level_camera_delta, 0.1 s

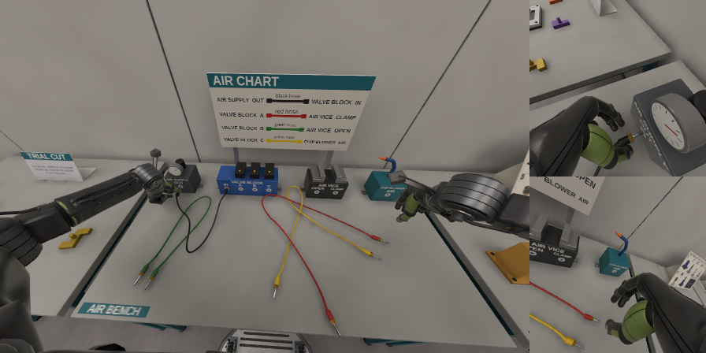R 391 426 286, 0 100 1, 54 -1 84, 28, tips 15 25 124, 24 68 126, 6 68 125, -10 40 66, -22 39 60. L -386 578 485, 35 84 41, 93 -36 -6, 32, tips 18 -20 125, 24 -67 125, 6 -67 125, -10 -40 66, -21 -39 59. Base. Camera 629, 0 70 71, 100 0 0

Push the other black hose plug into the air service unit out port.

R502501501500500500501t500500500i500500500m500500500r500500500l500500500 L506506491515494502514t493509500i499500500m500500500r500500500l500500500 B500500499
